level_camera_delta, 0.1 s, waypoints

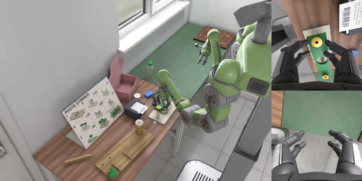R 501 1006 1491, -7 94 33, 28 -30 91, 66, tips 19 -41 147, 18 41 147, -18 41 147, -18 -41 146. L 172 1145 1131, 0 100 0, -66 0 75, 42, tips 19 29 147, 18 -29 147, -18 -28 146, -18 29 147. Base. Camera 1275, 0 67 75, 100 0 0

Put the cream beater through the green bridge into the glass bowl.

R500500500500500500499t500500500i500500500m500501500r500500500 L497486497t500501499i500500500m500498501r500502500 B500500500
